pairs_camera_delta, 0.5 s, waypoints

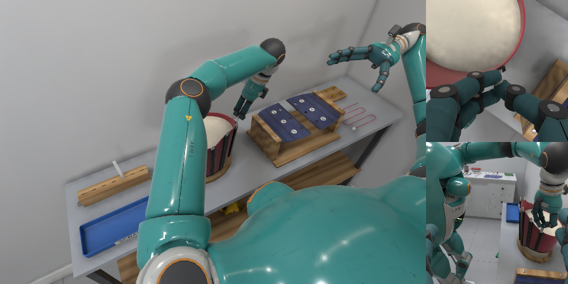R 392 -194 668, -84 51 -19, -53 -69 50, 126, tips 0 -75 146, 12 74 147, -12 74 147. L 96 -95 814, -26 61 75, 54 -55 64, 0, tips 0 5 144, 12 -3 146, -12 -3 145. Base. Camera 804, -4 -66 -75

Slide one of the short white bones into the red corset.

R: position x=+0 y=+0 z=+0 | L: position x=-4 y=+23 z=+24 rotation rx=-2.7 ry=+0.1 rz=+0.0 thumb thumb_x=+0 thumb_y=-7 thumb_z=-3 index index_x=+0 index_y=+10 index_z=-5 middle middle_x=+0 middle_y=+4 middle_z=-2 | base forward=+0 left=+0 turn_left=+0.0
